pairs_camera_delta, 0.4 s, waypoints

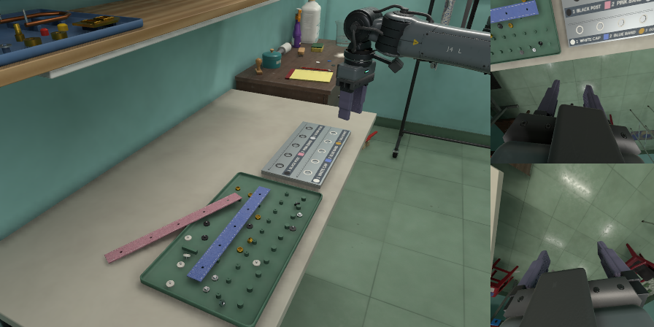R 843 -372 1241, 1 85 52, 97 -12 19, 94. L 267 -133 928, 1 85 52, 71 -37 60, 48. Base. Camera 627, -1 -85 -52

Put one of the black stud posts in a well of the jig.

L: position x=-82 y=+44 z=-79 rotation rx=-0.2 ry=-11.6 rz=-6.7 grip=-13 | base forward=+0 left=+0 turn_left=+0.0
